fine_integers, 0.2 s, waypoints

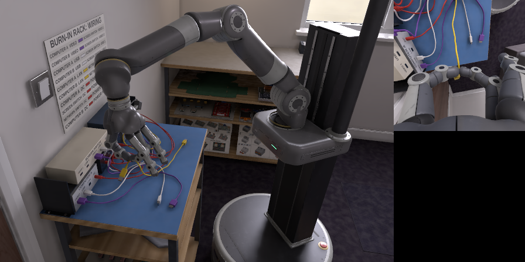R 688 88 187, -7 7 -99, -71 70 10, 0, tips 0 -12 159, 30 95 176, 0 8 162, -30 95 176. Base. Camera 811 855 756, -34 -78 -52, -92 38 3
68817,8806,18665,12034,-28587,-1501,0,0,-1217,15934,3034,9473,17611,0,829,16188,-3034,9463,17616,0,0,0

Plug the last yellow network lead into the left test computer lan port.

68728,8821,16351,12047,-28591,-1495,48,0,-593,15549,3034,9480,17605,0,-271,15494,-3034,9466,17612,20,0,-1
